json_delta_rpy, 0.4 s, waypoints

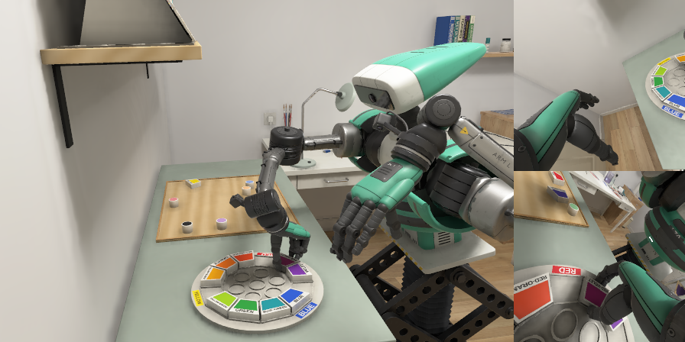R 399 59 31, 0 0 -100, -77 -64 0, 43, tips 15 16 125, 24 75 125, 7 75 125, -10 43 56, -22 42 51. L 336 386 255, 0 0 -100, -96 -29 0, 96, tips 15 12 123, 21 -106 124, 4 -106 125, -13 -107 122, -28 -104 102. Base. Camera 585 939 570, -12 -94 -32, -99 14 -2

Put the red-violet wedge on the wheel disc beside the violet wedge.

{"right": {"position": {"x": -0.3, "y": -1.0, "z": 20.2}, "grip": 0.57, "thumb": {"thumb_x": -0.1, "thumb_y": -5.8, "thumb_z": 0.0}, "index": {"index_x": -0.6, "index_y": 6.7, "index_z": 0.0}, "middle": {"middle_x": 0.0, "middle_y": 6.7, "middle_z": 0.1}, "ring": {"ring_x": 0.0, "ring_y": -1.0, "ring_z": 1.5}, "little": {"little_x": 0.0, "little_y": -1.0, "little_z": 1.0}}, "left": {"position": {"x": 0.6, "y": 0.1, "z": -0.1}}, "base": {"forward": 0.1, "left": 0.0, "turn_left": 0.0}}
